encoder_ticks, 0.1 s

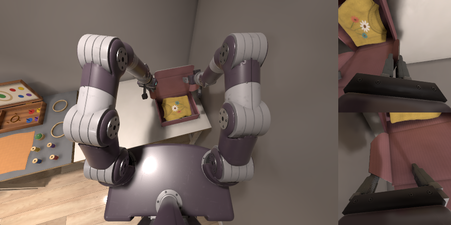R joints -2 34 14 110 -20 -23 8, 579 -143 1026, 68 16 -71, -24 97 -2, 91. L joints -10 26 25 98 7 13 -11, 509 106 1007, 30 -8 -95, 24 97 0, 13. Torso joints 790. Base. Head 0 62. Camera 8 0 1647, 47 0 -88, 0 -100 0
2027,2438,2210,3295,1824,1781,2143,91,1937,2339,2329,3163,2125,2200,1928,13,790,0,0,2048,2047,2753

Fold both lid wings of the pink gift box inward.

2024,2433,2205,3305,1816,1782,2207,90,1910,2342,2322,3169,1972,2199,2185,11,790,0,0,2048,2047,2752
